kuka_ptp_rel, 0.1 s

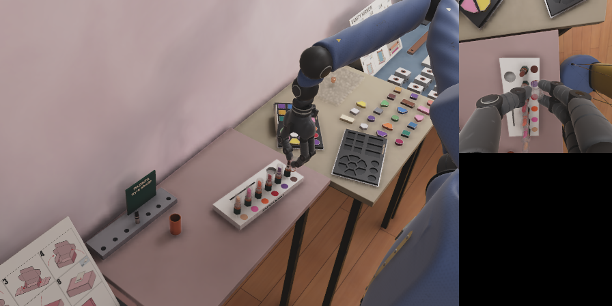R joints 128 56 -126 132 -73 14 -4, 562 -318 137, -2 3 -100, -97 25 3, 8, tips 0 -16 176, 15 14 178, -15 15 177. Torso joints 623. Camera 105 819 1211, 39 -64 -66, -83 -56 4

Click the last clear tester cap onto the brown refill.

PTP_REL {A1 0.57, A2 -0.03, A3 -0.09, A4 -1.24, A5 -0.97, A6 0.82, A7 -4.95}
GRIP(0.0)
